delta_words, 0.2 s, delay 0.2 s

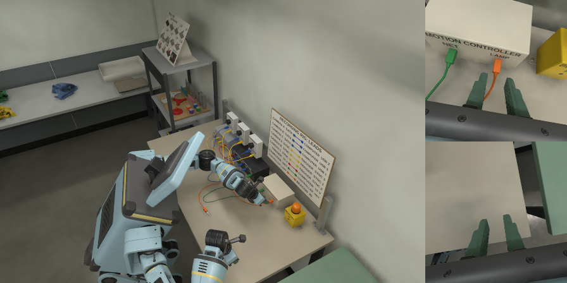R 38 1166 647, 31 94 16, 45 0 -89, 25. L 229 1234 1015, 58 76 29, 44 1 -90, 29. Base. Camera 1310, -3 63 78, 100 4 0

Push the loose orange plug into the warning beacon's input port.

R right 0 L left 2 up 2 near 2 tipaway 0 B500500500
